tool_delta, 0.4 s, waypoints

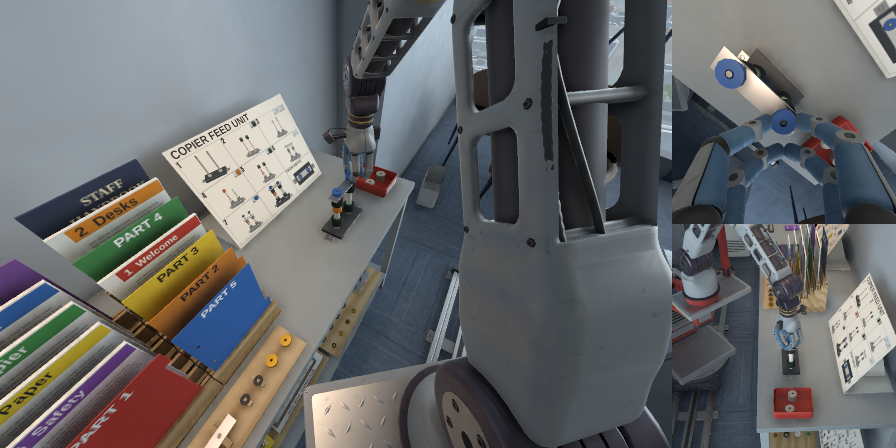R 57 421 579, 0 100 1, -26 -1 97, 21, tips 18 -18 146, 18 18 147, -18 6 143, -18 -7 143. Head -9 47. Camera 574, 0 73 68, 100 0 0

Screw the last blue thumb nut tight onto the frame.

R508485501501500611484t500513496i500482494m500495498r500505498 E499500
